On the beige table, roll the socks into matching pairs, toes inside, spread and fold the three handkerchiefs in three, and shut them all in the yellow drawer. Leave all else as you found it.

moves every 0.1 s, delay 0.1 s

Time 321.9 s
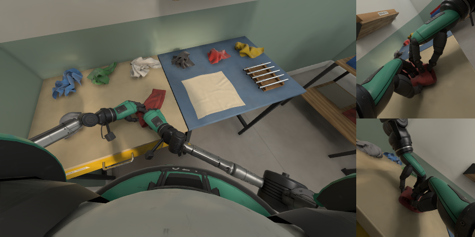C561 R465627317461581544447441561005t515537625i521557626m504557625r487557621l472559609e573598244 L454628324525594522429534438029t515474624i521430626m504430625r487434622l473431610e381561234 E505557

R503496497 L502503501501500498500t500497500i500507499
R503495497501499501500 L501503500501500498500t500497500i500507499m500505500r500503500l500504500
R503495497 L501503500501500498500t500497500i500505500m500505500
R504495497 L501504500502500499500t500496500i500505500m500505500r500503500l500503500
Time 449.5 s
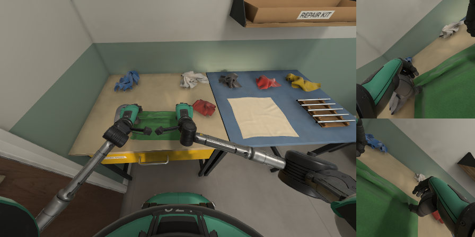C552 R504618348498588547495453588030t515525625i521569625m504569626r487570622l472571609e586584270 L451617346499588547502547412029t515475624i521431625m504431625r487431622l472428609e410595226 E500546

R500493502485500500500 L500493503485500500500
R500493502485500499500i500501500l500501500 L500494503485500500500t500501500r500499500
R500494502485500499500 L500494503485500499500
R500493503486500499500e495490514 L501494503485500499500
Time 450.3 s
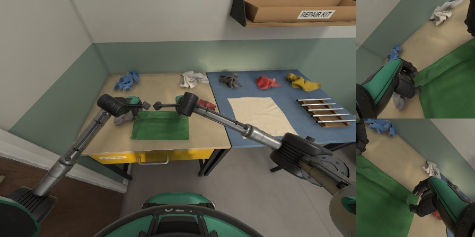C552 R504614348500600508495492600030t515524625i521570625m504570626r487570622l472572609e582578279 L451613347500600508501508400031t515476624i521431625m504430625r487430622l472428609e408591247 E500546

hold
hold
R501505500t500499500m500501500r500501500l500501500 L499505500t500498500i500502500m500502500r500503500l500502500
R503511500t500498500i500501500 L499510500t501494499m500501500r500505500l500504500
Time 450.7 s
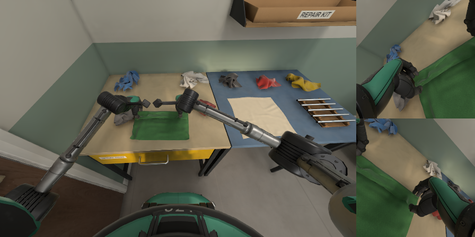C552 R504614349500600507495493600030t515524625i521570625m504570626r487570622l472572609e581577280 L451613347500600507501507400031t515476624i521431625m504430625r487430622l472428609e409590249 E500546

R504515500 L499513499499500500500t500498500i500501500m500501500r500502500l500502500
R503514500499500500500i500501500m500501500r500501500l500501500 L499513499t500496500i500504500m500504500r500505500l500505500
R502514499 L499513499499500500500t500497500
R502513499 L499512499t500496500i500504500m500504500
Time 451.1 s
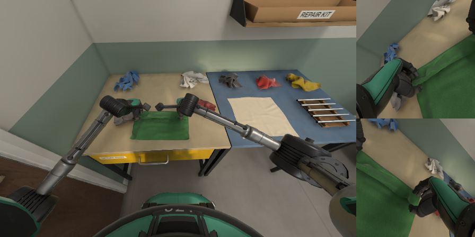C552 R506619349500600506495494600033t515523625i521571626m504571626r487571622l472573609e582579279 L451618347500600506501506400023t515472624i521434625m504434625r487435622l472433609e409591248 E500546

R502509500 L499508499t500496499m500501500
Lt501487496i500506498m500503499
L500500500t500499500i500501500m500501500
Lt500493498i500504499m500502499r500504500l500504500
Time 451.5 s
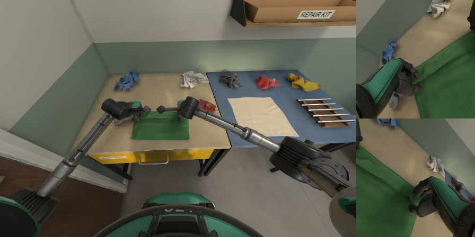C552 R506623349500600506495494600033t515523625i521571626m504571626r487572622l472574609e582580278 L450621346500600506501506400010t516463622i521439624m504437625r487437622l472435609e409591247 E500546

Lt499506502i500498501m500500501r500501500l500501500
Lt500498500i500501500m500501500r500504500l500504500
Lt500506502i500498501m500500501r500498500l500498500
Lt500504501
hold
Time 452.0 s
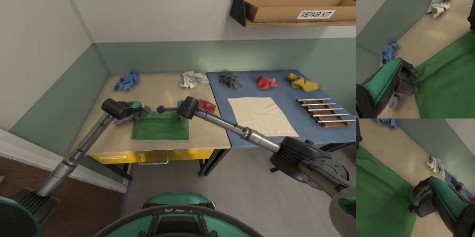C552 R506623349500600506495494600033t515523625i521571626m504571626r487572622l472574609e582580278 L450621347500600506501506400011t515464623i521439625m504438625r487440622l472438609e409591247 E500546

R500503500499500500500 L500503499
R500506500 L500506499
R499508500 L500508498
R499508500 L500507498
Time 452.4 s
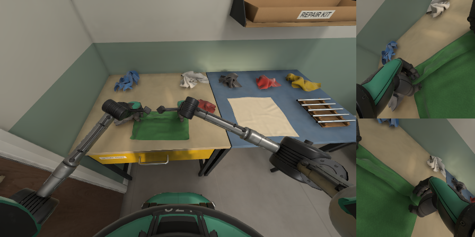C552 R506624349500600505495495600033t515523625i521571626m504571626r487572622l472574609e582580278 L450622346500600506501506400016t515468624i521438625m504438625r487437622l472435609e409592246 E500546

L500505498
hold
hold
Rt501499500
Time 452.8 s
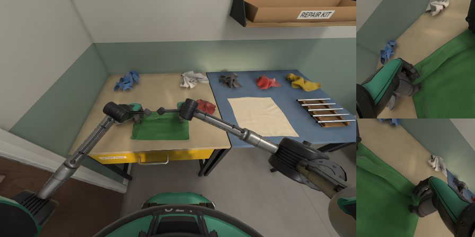C552 R506626349500600505495495600034t515523624i521571626m504571626r487572622l472574609e581580277 L450624346500600506501506400015t515468624i521438625m504438625r487437622l472435609e409592245 E500546

hold
L500501500
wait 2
R500501501t501496500i500502500m500502500r500502500l500502500 L500501501t500503501i500497500m500498500r500497500l500498500
R500501502499500500500l500503500 L500501502499500500500t500504501m500497500l500497500
R500501502t501493500i500504500m500504500r500504500l500504500 L500501503t500507501i500495500m500496500r500495500l500495500
R500501503t500495500i500502500m500502500r500502500l500502500 L500501503t500505500i500498500m500498500r500498500l500498500
Rt500493500i500504500m500504500r500504500l500504500 L500502503t500509500i500496500m500496500r500496500l500496500
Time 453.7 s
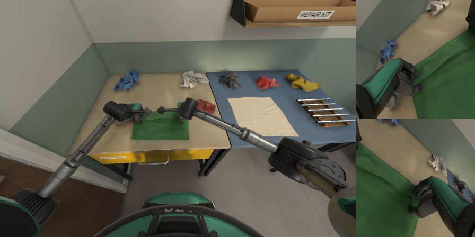C552 R506626349500600504495496600038t515520624i521573626m504573626r487574622l472576609e581580278 L450624347500600505501505400021t515471625i521435625m504435625r487434622l472432609e409592246 E500546

R500501502i500502500r500502500l500502500 L500502503499500500500t500506500i500499500m500498500r500499500l500499500
R500501502t500492500i500504500m500505500r500504500l500504500 L500501503t500510500i500495500m500494500r500495500l500495500
R500501503t500494500m500502500l500502500 L500501503t500508500i500497500m500497500r500498500l500497500
R500501503t500492500i500505500m500504500r500504500l500504500 L500501503t500511500i500494500m500494500r500494500l500494500
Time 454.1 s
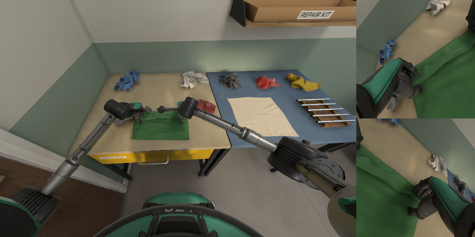C552 R506626350500600504495496600048t515515624i521577626m504578626r487578622l472580610e580580278 L450624348500600504501504400030t515477624i521432625m504431625r487431622l472429609e410592248 E500546

R500501503499500500500i500503500 L500501503t500507500i500497500m500497500r500497500l500497500
Rt500493500i500504500m500505500r500504500l500504500 L500501503499500500500t500510500i500494500m500494500r500494500l500494500
R499501502 L500501503t500507500i500497500m500497500r500497500l500496500
R499501503t500494500i500504500m500506500r500504500l501504500 L500501503t500508499i500495500m500494500r500495500l500494500
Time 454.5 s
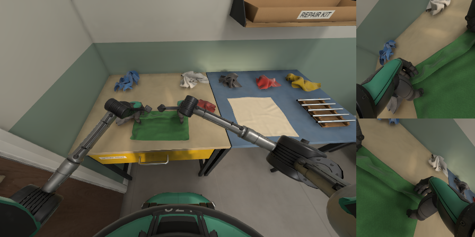C552 R506626351500600502495498600058t515508624i521582626m504581625r487582622l472584610e580580279 L450624349500600503501503400044t515485624i521426625m504426625r487425622l472423610e411592249 E500546

Rm501505500 L500501503i500496500m500495500
R500501502t500494500i500504500m501507500r501504500l501502500 L500501504t500507500i500493500m500492500r500495500l500495500
R500500503t500495500i500504500r501504500l500502499 L500501504499500500500t500504500i500492500m501491500r500495500l500496500
R500500503499500500500t500495500i500504500m500503500r500504500l500503499 L500501503t500500501i500491500m501491500r500495500l500496500
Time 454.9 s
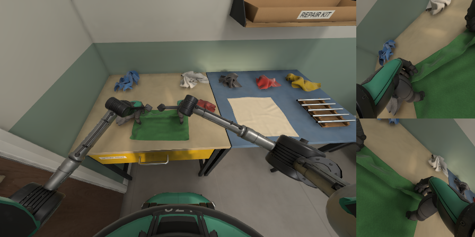C552 R506626352500600502495498600068t515504624i521586626m504587625r487586622l473589609e579580279 L450625350500600503501503400057t515493623i521421625m504420625r487420622l472417610e411592250 E500546

R499500503 L500501503t500498501i500493500m501493500
Lt500497501
R500500501t500503500 Lt500495500i500502500m499500500r500504500l501504500
Rt500505500 Lt501488500i500508500m499505500l500505500
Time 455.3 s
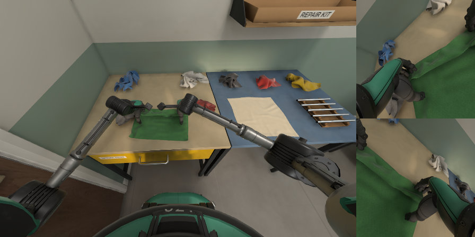C552 R506626353500600501495499600076t515499624i521589626m504590625r487590622l473591608e578579280 L450625351499600502502502400067t515494624i521412625m505412625r487415622l472413610e412591251 E500546

Lt501480498i500513499m499507500
Rt500503501m500499500r500498500l500498501 Lt501478497i500513499m500508500r500502500l500502500
Rt500507501i500497500m500497500r500494500l500494501 L500501500t501487498i500509499m500507500r500505500l500505500
Lt500497500i500506500m500507500r500508500l500508500
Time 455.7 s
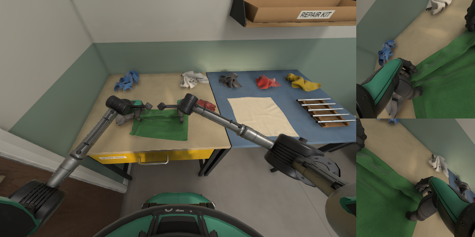C552 R506626353500600502495498600072t515503624i521589626m504590625r487590622l473591608e579579279 L450625351499600502502502400040t516476623i521423625m504418625r487420622l472418610e412591251 E500546

Lt500503501m500506500r500509500l500508500
Rr500498500l500499500 Lt499504501r500507500l500506500
Rt500501500i500499500r500498500l500499500 Lm500503500r500505500l500504500
Lt500503501l500503500
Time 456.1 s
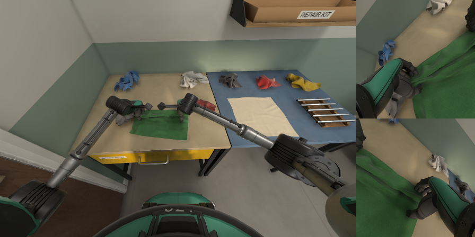C552 R506626353500600501495499600064t515508625i521587626m504587625r487584622l473585609e579579280 L450625351500600502502502400031t516474623i521429625m504426624r487429622l472427610e412592251 E500546

Rl500499500 Lm500501501r500502500
Rt500500499 Lt500502501
Rr500499500 Ll500501500
R500498500m500499500l500499500 L500498499m500501500r500501500
R499494499i500499500m500498500r500498500l500498500 L500495499i500500501l500502500
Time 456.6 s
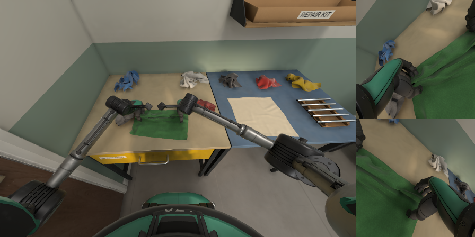C552 R506626353500600501495499600064t515508624i521586626m504587625r487582622l473584609e579579279 L450624351499600502502502400033t515476624i521429625m504427625r487432622l472430610e412591251 E500546

R499493499t500499500i500501500m500501500r500506500l500502500 L500493499r500501500
R499494499m500501500l500506500 L500493500
R500496500e502496503 Lt500503500i500498500m500499500r500498500l500497500
Rt500502500i500498500m500498500r500499499l500501500 L500498500t500502500i500499500r500496500l500495500
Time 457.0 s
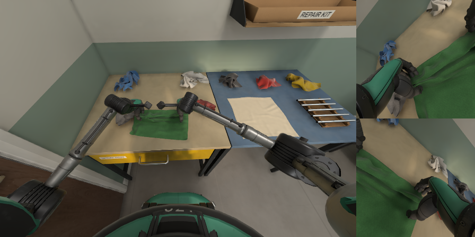C552 R506624353500600502495498600065t515507624i521587626m504587625r487587622l473588609e579579280 L450622351500600502502502400034t515477624i521429626m504428625r487433622l472432610e411591251 E500546

R500500501501500500500t500505500i500499500m500499500 Lt500507500i500494500m500495500r500489500l500489500
R499500500t500503500m500498500r500499500l500501500 Lt500502500i500498500m500499500r500494500l500494500
Rt500502500r500497500l500497500 L500500501i500498500m500499500r500496500
R499499500t500509500i500495500m500497500r500495500l500494500 L500500501501500500500t500496500i500503500m500502500r500503500
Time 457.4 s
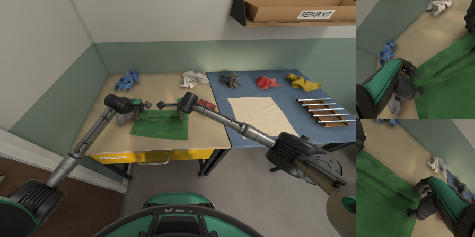C552 R506623353500600502495498600060t515510624i521586626m504586625r487586621l473588609e579578280 L450622351500600502502502400042t515482624i521425626m504425625r487425622l472423610e411591252 E500546

Rt500502500i500499500m500498500r500499500l500499500 L500500502i500502500m500501500l500503499
R500500501t500504500i500496500m500495500r500495500l500498499 Lt500490499i500505499m500502500r500506500l500506499
R500500501t500502500i500495500m500495500r500495500l500497500 L500499502t500496500i500504500m500504500l500501500
R500500501501500500500t500504500i500495500m500495500 Lt500496500i500505500m500505500r500505500l500505500
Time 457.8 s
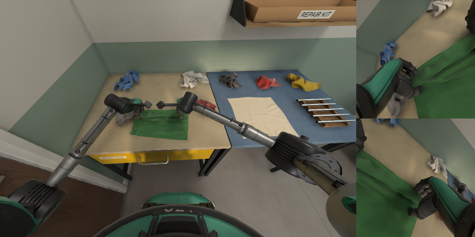C552 R505623353500600502495498600052t515515624i521582626m504582625r487581621l473583609e579578280 L450622352500600503502503400032t515475624i521429625m504427625r487429622l472427609e411591252 E500546

Ri500495500m500495500r500495500l500496500 L500500501t500498500i500504500m500505500r500504500l500505500
R499500500t500503500i500495500m500495500r500495500 L500500501501500500500t500497500i500505500m500505500r500505500
Rt500503500i500494500m499495500r500495500l500497500 Lt500497500i500505500m500505500r500505500l500505500
Rt500503500i500495500m499496500l500496500 Lt500497500i500504500m500505500
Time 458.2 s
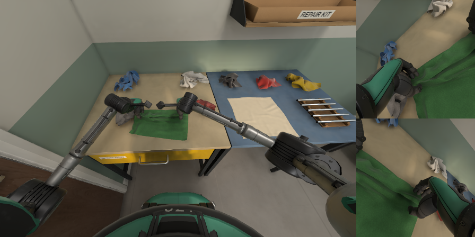C552 R505623353500600503495497600041t515519624i521575626m504575625r487574621l473578609e579578280 L450622352500600503501503400023t515472624i521434625m504433625r487435622l472432609e412591252 E500546

Rt500503500m500499500l500496500 Li500502500m500501500r500504500l500505500
Rt500511498i500494499m500497499 Lt501489497i500506498m500502499r500504500l500505500
Rt500499500i500499500m500499500 Lt499500500i500501500m500500501r500500499l500501500
Rt500499501i500501500 Lt500494498i500504499m500503499r500503500l500503500
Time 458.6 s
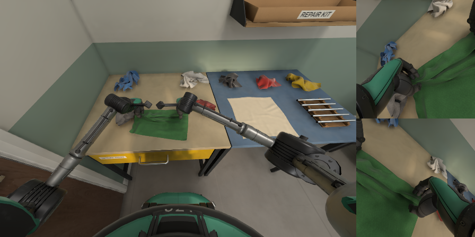C552 R505623353500600503495497600029t515526623i521569625m504572625r487572621l473574609e579578280 L450622352500600504501504400012t516465623i521440624m504436625r487440622l472438609e412591252 E500546

R500501500 L500501500t499504501i500498501m500501500r500497500l500497500
R500503500 L500503500t500498500i500501500r500502500l500502500
R500506500 L500506500t500504502i500497501r500497500l500497500
R500507500 L500508499t500502501
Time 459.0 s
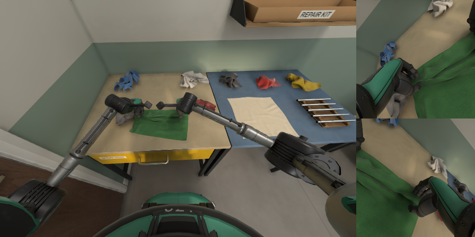C552 R505624354500600503495497600034t515522625i521571625m504572625r487572621l473574609e579578280 L450623352500600503502503400012t515466623i521440625m504438625r487440622l472438609e412591252 E500546

R500505500 L500506499
hold
L500502500
R501502500
Rt500499499 Lt500502501
Rt500498499i500501500m500501500r500502500l500501500 Lt500505501i500497500m500498501r500498500l500498500
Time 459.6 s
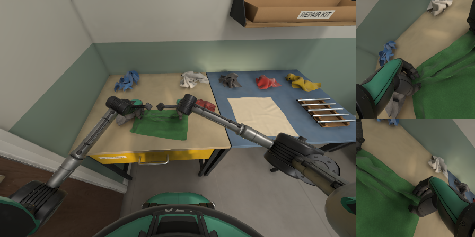C552 R505626354500600503495497600034t515523625i521571625m504572625r487572621l473574609e578579280 L450624352500600504502504400014t515467624i521438625m504438625r487437622l472435609e412592251 E500546

R500502501t500496500i500502500m500502500l500502500 L500502502t500506501i500496500m500497501r500497500l500497500
R500501502i500502500r500502500 L500502503t500506500i500497500m500498500r500498500l500498500
R500501503t499494500i500504500m500503500r500503500l500503500 L500502503t500509500i500495500m500495500r500496500l500496500
R500502503i500502500r500502500 L500502503t500507500i500499500m500497500r500499500l500499500
